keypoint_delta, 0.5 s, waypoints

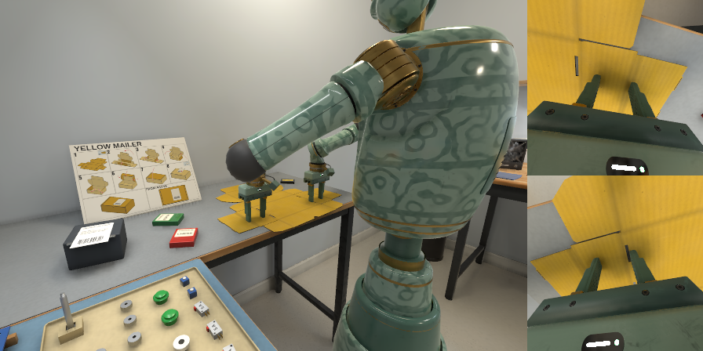R 221 359 992, 0 100 1, -80 0 -60, 50. L -32 359 805, -1 100 1, -80 0 -59, 50. Base. Camera 374, 0 25 97, 100 1 0

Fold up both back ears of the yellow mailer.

R480475547497502497497499496 L474475529503501498509497505 B500500500
